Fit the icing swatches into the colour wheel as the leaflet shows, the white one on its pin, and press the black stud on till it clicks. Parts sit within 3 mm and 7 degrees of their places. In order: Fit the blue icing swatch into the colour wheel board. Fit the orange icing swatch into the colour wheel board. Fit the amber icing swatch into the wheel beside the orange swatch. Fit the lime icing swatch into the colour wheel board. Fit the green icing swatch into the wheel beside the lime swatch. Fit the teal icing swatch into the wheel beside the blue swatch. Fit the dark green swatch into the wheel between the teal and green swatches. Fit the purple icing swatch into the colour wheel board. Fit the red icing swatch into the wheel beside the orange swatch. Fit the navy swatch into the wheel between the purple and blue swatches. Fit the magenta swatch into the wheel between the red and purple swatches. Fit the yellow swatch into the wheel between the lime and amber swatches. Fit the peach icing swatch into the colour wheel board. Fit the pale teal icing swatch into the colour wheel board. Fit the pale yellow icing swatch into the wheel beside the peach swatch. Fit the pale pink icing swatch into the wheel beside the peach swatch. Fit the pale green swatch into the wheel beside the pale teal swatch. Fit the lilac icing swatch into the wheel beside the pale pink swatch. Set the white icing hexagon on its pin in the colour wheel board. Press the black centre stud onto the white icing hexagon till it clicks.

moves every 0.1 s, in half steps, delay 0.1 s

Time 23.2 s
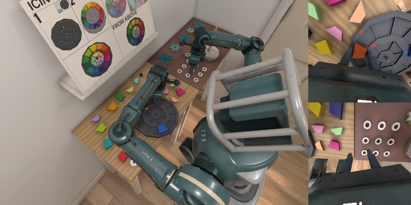C557 R556683424500600500534500594043e626651435 L509700385500600500487500401043e475654318

L476478495500486500500
L452484491500470500500
L428492486500458500500
L414498483500448500500
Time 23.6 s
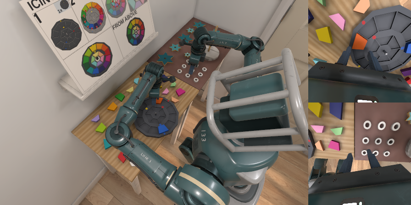C557 R556683424500600500534500594043e626651435 L502696383500600500502500400050e473652316

L400504481500440500500
L391510481500436500500e474498457
L387510482500436500500
L388508484500436500500
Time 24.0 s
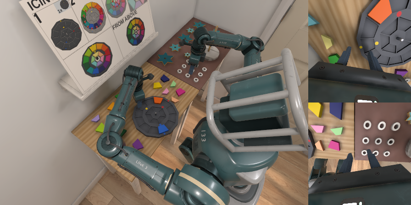C557 R556683424500600500534500594043e626651435 L479697379500600500546500411050e467652307

L395506485500440500500
L403506488500446500500
L422504491500456500500
L440502494501466502500
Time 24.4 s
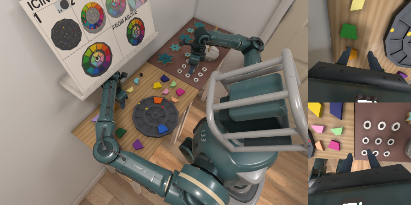C557 R556683424500600500534500594043e626651435 L457699376500600500579500439050e465653302

L467500495501480502500
hold
L500500500
L501500502
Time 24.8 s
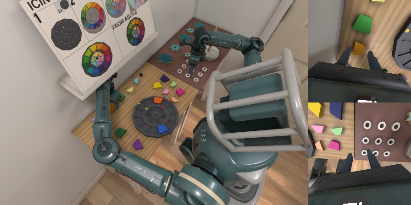C557 R556683424500600500534500594043e626651435 L451699375500600500586500449050e465653302

hold
L500502500
L500512500
L500524500500500500496
L500524500
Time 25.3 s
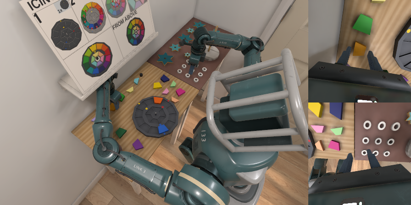C557 R556683424500600500534500594043e626651435 L451700375500600500586500449049e465653302

L500516500500500500484
hold
L500500500
hold
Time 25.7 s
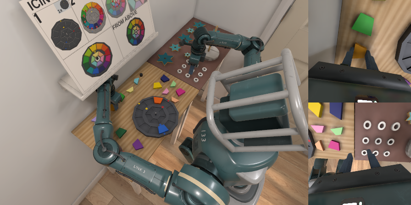C557 R556683424500600500534500594043e626651435 L451703375500600500586500449033e465655302

hold
L500488500
L504478498500500500496
L526476499500510500500
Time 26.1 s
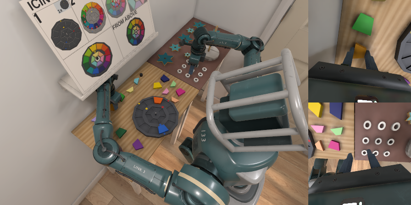C557 R556683424500600500534500594043e626651435 L451702375500600500586500449032e465655302

L553484501500520500500e498488495
L577488505500530500500
L594492509500536500500
L605492515499542498500
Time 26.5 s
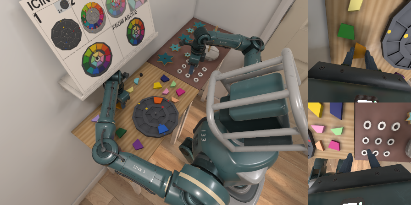C557 R556683424500600500534500594043e626651435 L464698376499600501576501435032e464653301

L611492519499544498500
L606492521498542501500
L597494521498538501500
L581494521500532500500e523490538
